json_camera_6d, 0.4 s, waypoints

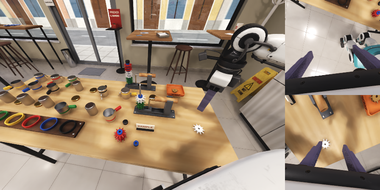R 278 38 430, 0 73 68, 68 -50 54, 65. L -400 67 29, 0 74 67, 95 -22 24, 128. Base. Head -19 42. Camera 1309, 0 -74 -67
{"right": {"position": [0.278, 0.038, 0.430], "rotation": [-0.730, -0.466, 0.500, 0.684, -0.495, 0.536], "gripper": 0.065}, "left": {"position": [-0.400, 0.067, 0.029], "rotation": [-0.323, -0.638, 0.699, 0.947, -0.218, 0.238], "gripper": 0.128}, "base": [0.000, 0.000, 0.000], "head": [-0.328, 0.740]}

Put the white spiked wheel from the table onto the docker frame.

{"right": {"position": [0.286, 0.102, 0.421], "rotation": [-0.730, -0.459, 0.506, 0.684, -0.488, 0.543], "gripper": 0.068}, "left": {"position": [-0.400, 0.067, 0.029], "rotation": [-0.323, -0.639, 0.698, 0.947, -0.218, 0.238], "gripper": 0.128}, "base": [0.000, 0.000, 0.000], "head": [-0.327, 0.740]}
